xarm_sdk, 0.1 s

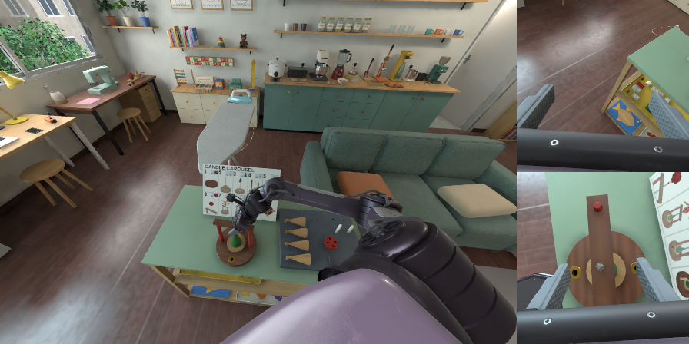R 500 -167 216, 35 35 -87, 71 -71 0, 76. L 240 398 347, 83 -2 -56, 7 -99 13, 110. Base. Head -34 43. Camera 138 -30 873, 60 -42 -69, -56 -83 1
right.set_servo_cartesian([500.3, -166.9, 215.7, -179.9, -29.9, 44.8])
right.set_gripper_position(587)
left.set_servo_cartesian([240.5, 397.9, 346.8, 166.7, -55.0, 14.9])
left.set_gripper_position(850)
base.move(0.0, 0.0, 0.0)
head.move(-34.2, 43.1)

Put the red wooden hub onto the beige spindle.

right.set_servo_cartesian([485.0, -184.4, 242.8, -179.9, -29.8, 43.4])
left.set_servo_cartesian([240.2, 397.8, 347.0, 166.7, -55.1, 14.9])
base.move(0.0, 0.1, 0.0)
head.move(-34.0, 43.1)
